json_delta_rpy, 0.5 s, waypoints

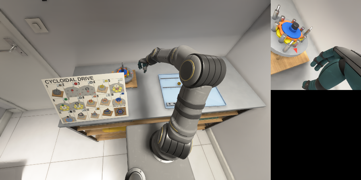R 551 44 130, 0 1 -100, 88 47 0, 34, tips 13 13 105, 20 59 106, 5 60 106. Base. Head -6 57. Camera 10 151 690, 55 -6 -83, -10 -99 0

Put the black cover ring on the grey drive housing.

{"arm": {"position": {"x": -21.7, "y": -130.0, "z": -20.2}, "rotation": {"roll": -0.3, "pitch": 0.4, "yaw": -25.2}, "grip": 0.20, "thumb": {"thumb_x": 1.0, "thumb_y": 15.8, "thumb_z": -2.4}, "index": {"index_x": -1.0, "index_y": -6.7, "index_z": -1.5}, "middle": {"middle_x": 0.0, "middle_y": -7.4, "middle_z": -2.5}}, "base": {"forward": 0.0, "left": 0.8, "turn_left": 0.0}}
